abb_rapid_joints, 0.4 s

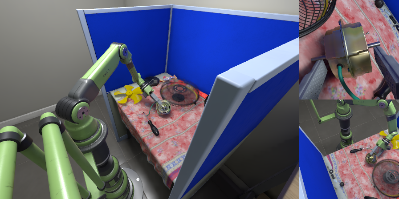R joints -34 67 85 140 -77 117, 454 76 71, 29 -77 -57, -36 -64 68, 74. Camera 47 -410 646, 42 63 -65, 83 -56 0
MoveAbsJ [-33.8,67.4,85.3,139.7,-77.2,116.6], vmax, fine, tool0;
g_MoveTo 73.9;

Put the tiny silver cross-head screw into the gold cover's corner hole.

MoveAbsJ [-38.0,64.8,84.1,146.0,-81.9,115.8], vmax, fine, tool0;
